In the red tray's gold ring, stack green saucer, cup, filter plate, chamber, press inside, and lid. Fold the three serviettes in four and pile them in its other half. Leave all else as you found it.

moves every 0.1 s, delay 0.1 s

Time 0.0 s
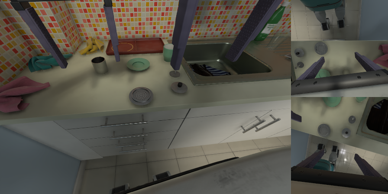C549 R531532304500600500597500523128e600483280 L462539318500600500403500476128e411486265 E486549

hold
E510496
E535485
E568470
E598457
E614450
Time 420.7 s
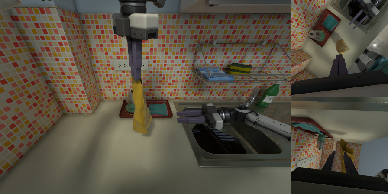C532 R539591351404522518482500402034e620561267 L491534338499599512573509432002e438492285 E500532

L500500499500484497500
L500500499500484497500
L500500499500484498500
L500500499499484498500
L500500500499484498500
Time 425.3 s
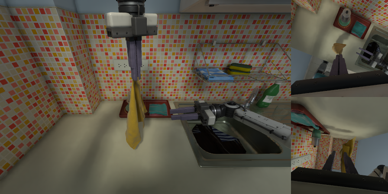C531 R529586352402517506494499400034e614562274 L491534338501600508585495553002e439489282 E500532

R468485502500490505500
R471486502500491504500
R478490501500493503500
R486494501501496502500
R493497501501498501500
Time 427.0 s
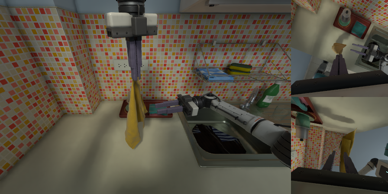C532 R512579353401509488512500401034e596563289 L491534338501600507585495553002e439489282 E500532

R485502499
R482502498
R481502498
R481502498
R483502498e495499503
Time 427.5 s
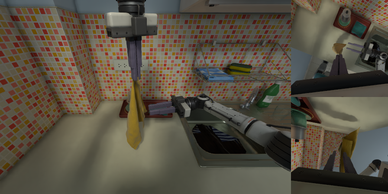C532 R502580352401509488512500401029e594565290 L491534338501600507585495553002e439489282 E500532

R488501499
R492500500
hold
hold
R500500500
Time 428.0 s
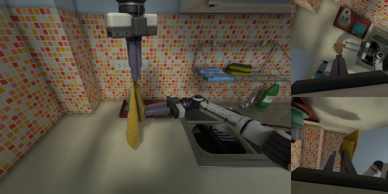C532 R497581352401509488512500401029e592565291 L491534338501600507585495553002e439489282 E500532

hold
hold
R500500500500500500494
hold
hold
hold
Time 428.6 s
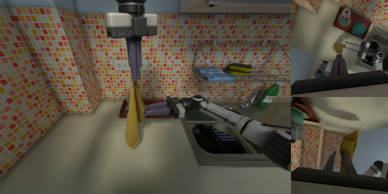C532 R497581352401509488512500401029e592565291 L491534338501600507585495553002e439489282 E500532

R500500500500500500494
hold
R500500500500500500494
hold
R500500500500500500497
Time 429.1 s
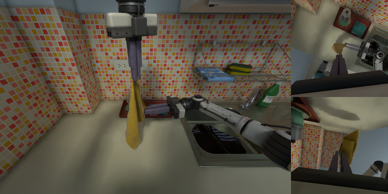C532 R497581352401509488512500401011e592565291 L491534338501600507585495553002e439489282 E500532

hold
R500500500500500500497
hold
hold
hold
R500500500500500500497
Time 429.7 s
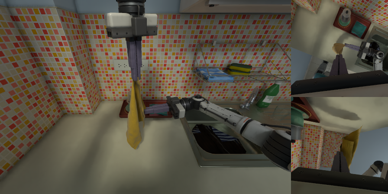C532 R497581352401509488512500401002e592565291 L491534338501600507585495553002e439489282 E500532

hold
hold
R500500500500500500504
hold
hold
R501499500 L500500501500502500500
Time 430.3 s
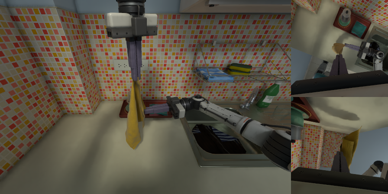C532 R497581352401509488512500401002e592565291 L491534338501600507585495553002e439489282 E500532

R503499500500501498500 L499500502500504501500
R505497501500501496500 L498500502501507501500
R507496501500501495500 L498500503501510501500
R509495501500501494500 L496500505501513501500
R510494502501502493500 L496500506501515501500e500500500
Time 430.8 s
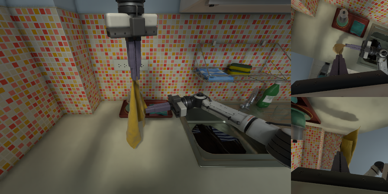C532 R500580352402514489511500401002e594562290 L490534339500600508590496543002e439490283 E500532

R511495503501502492500 L496500506501515501500
R511494502501502493500 L496500506501515502500
R511494502501502493500 L496500506501516502500
R511494502500501492500 L497500506501516502500
R512494502500501492500 L496500506501516502500
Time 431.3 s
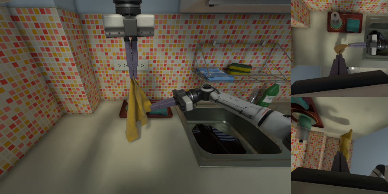C532 R505577353404528493507500400002e600555289 L488534342500600510599498515002e439490283 E500532

R511494502501502492500 L496500506501516501500
R511494501501502492500 L495501507502516501500
R510492502502502492500 L495502507502516502500
R510492503502502491500 L496503507502516502500
R510492504502502490500 L496504507503515501500
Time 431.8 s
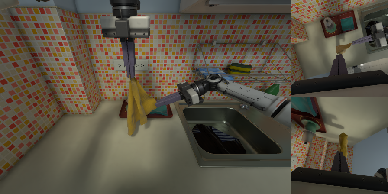C532 R512573354409542497504501400002e604546287 L486535346500599512599502484002e437492285 E500532

R510491504502502490500 L496505507503515501500
R509491503503502490500 L495505508504516502500
R509491503503502490500 L495505508504516502500
R510491504503502490500e499480499 L495504508503515501500
R509491504503502490500e498479499 L496505507503515501500
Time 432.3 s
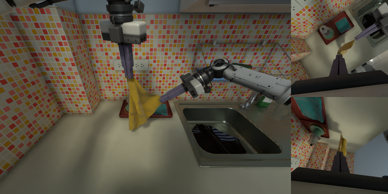C532 R517568356419559503500505400002e604537287 L483537350502598519589507455002e432493286 E500532

R509491504503502490500 L496505508504515502500
R510491504503502490500 L496505507503516502500
R510490504503503490500 L496505508503516501500
R509490505503503490500 L496506508503515501500
R507491504503502490500 L496507508503515502500
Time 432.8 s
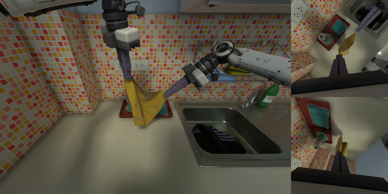C532 R522563358432573510497511401002e603526286 L481540354506597523572512431002e427496287 E500532

R506492504503502491500 L497508508503516502500
R506492505504503491500 L498509508503516502500
R505492506504503491500 L498509508503515502500
R504491505504503491500 L498509507503515503500
R505491505504503491500 L497509508503515502500
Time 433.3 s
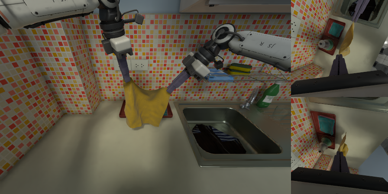C532 R526558361447583518495518402002e600518286 L479545359509596527548519414002e423500289 E500532

R505492505504502491500 L497509508503516502500
R505492505504502491500 L498510508503516502500
R505491505504503491500 L498510508503515502500
R505492505503503492500 L498508507503513502500e496504501
R504493504503502493500 L498507506503512502500e497502500
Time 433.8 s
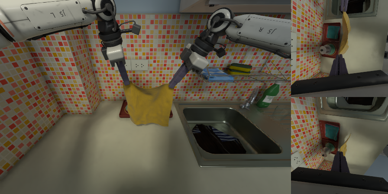C532 R529553363463589526494526404002e595511285 L478550363514595529520526405002e419504290 E500532

R503495502502501495500 L499505504502509502500
R502497501501501497500 L499503502501505501500
L499502502500502500500
L499501501500501500500
L500500500
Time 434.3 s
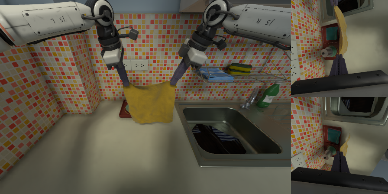C532 R530551365471591530494529405002e592508285 L477552365516594529505529404002e418505291 E500532

hold
hold
hold
hold
hold
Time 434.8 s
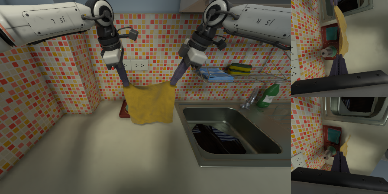C532 R530551365471591530494529405002e592508285 L477552365516594530505529404002e418505291 E500532

hold
hold
hold
hold
hold
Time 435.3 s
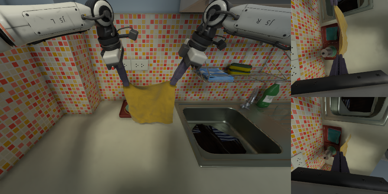C532 R530551365471591530494529405002e592508285 L477552365515594530505529404002e418505291 E500532

hold
hold
hold
hold
hold
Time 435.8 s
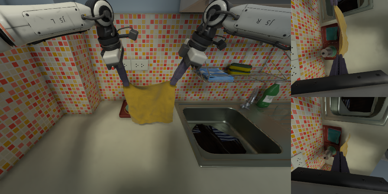C532 R530551365471591530494529405002e592508285 L477552365515594530505529404002e418505291 E500532

hold
hold
hold
hold
hold
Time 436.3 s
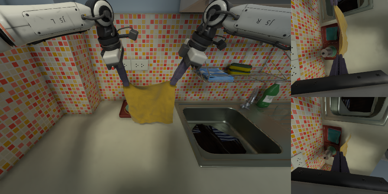C532 R530551365471591530494529405002e592508285 L477552365515594530505529404002e418505291 E500532

hold
hold
hold
hold
R499503503 L499501502
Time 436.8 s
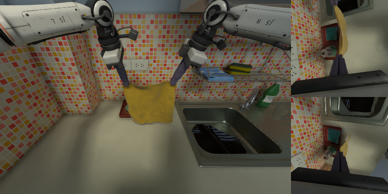C532 R530551365471591530494529405002e592508285 L477552365515594530505529404002e418505291 E500532

R499506504 L499503504
R498511504 L498508504
R497515503e500502501 L497512502
R496519498 L496516498
R496521493 L496519493
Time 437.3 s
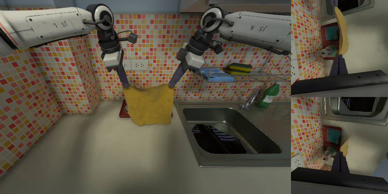C532 R529555366471591529494529404002e592509286 L476555367515594530505529404002e417506291 E500532

R497522488 L498520487
R499521483499500500500 L499521483499500500500
R500521480 L500520480498500500500
R500520479498500500500 L500520478497500500500
R501519478497500500500 L501520478497501500500
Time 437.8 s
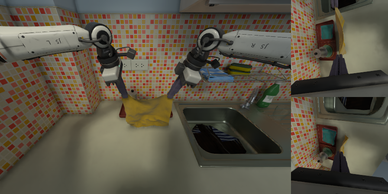C532 R528567359471591529494529404002e598512284 L475566359515595529505528404002e409509290 E500532

R501519478497500500500 L501520478497501500500
R501519478497500500500 L501519478497500500500
R502519478497500500500 L501519477497500500500
R501519477497500500500 L501519477497500500500
R501519478e509502494 L501519478497500500500
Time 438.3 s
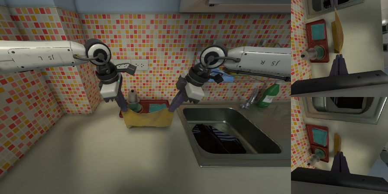C532 R528578347471592525494524403002e605515281 L476577347515596524505523403002e403512288 E500532

R501518478498500500500e509503494 L501519478497500500500
R501517477497499500500e509504494 L501518477497500500500
R501518477497499500500e508504494 L501518477
R501517477497500500500 L501517477498500500500e495501497
R501516476497500500500 L501517476497500500500e496501498
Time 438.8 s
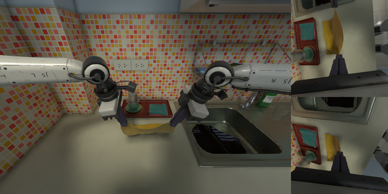C532 R529588334471593520495520402002e610517277 L476588334515597520505519402002e399514287 E500532

R502516475497500500500 L502516475497500500500e496502499
R502517476 L501517475497501500500
R501516476498500500500 L501517476497501500500
R501516476497500500500 L501516476497500500500
R501516476497500500500 L501516476
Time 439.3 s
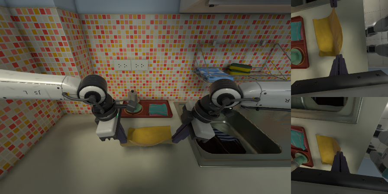C531 R529598321471594516494515401002e614520274 L477598321515598515504515401002e397516286 E500532

R501516475498500500500 L501516476498500500500
R501516476498500500500 L501516476497500500500
R501514479498500500500 L501514478
R500512482498500500500 L501512482498500500500e501501501
R500509487498500500500 L501509487e502500501
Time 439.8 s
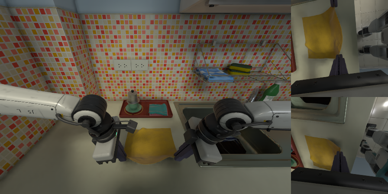C532 R530606308470595513494512401002e617523272 L477606308515598511505511401002e396519287 E500532

R500505492 L501505492
R500502496 L500502496
L500501499
hold
hold
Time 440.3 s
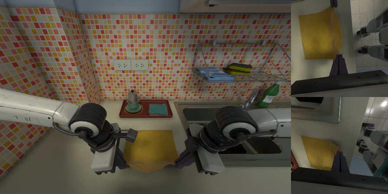C531 R530609303470595511494510401002e618524271 L477609304515598510505510401002e397519287 E500532

hold
E500502
E500518
E500543
E500566
E500570
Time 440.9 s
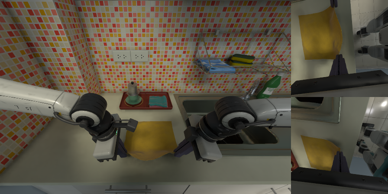C538 R530607304470595511494510401002e618522272 L477607304515598510505510401002e397517288 E500538

E500552
hold
hold
hold
hold
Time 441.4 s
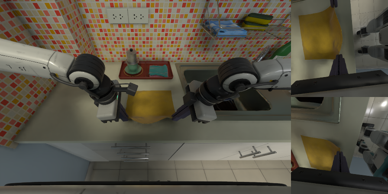C550 R530602307470595511494510401002e618518275 L477603307515598510505510401002e397513290 E500550

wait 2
R501499503 L500499502
R501497506499500500500 L500497506499500500500
R501495511498500500500 L500494511498500500500
R501493515497500500500e493493505 L500493515497500500500
R501491520497500500500e493494506 L500491519497500500500
